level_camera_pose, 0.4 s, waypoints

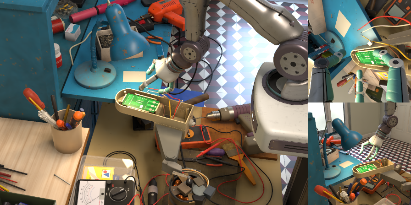R 32 1024 1178, -49 82 28, 13 38 -91, 64, tips 0 -39 124, 34 20 123, -33 19 123. Camera 1103, 3 68 73, 100 -4 0
R508756544451582528513538409064t500500500i500500500m500500500

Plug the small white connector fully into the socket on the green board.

R508764545438571535530562427066i501501500m499500500
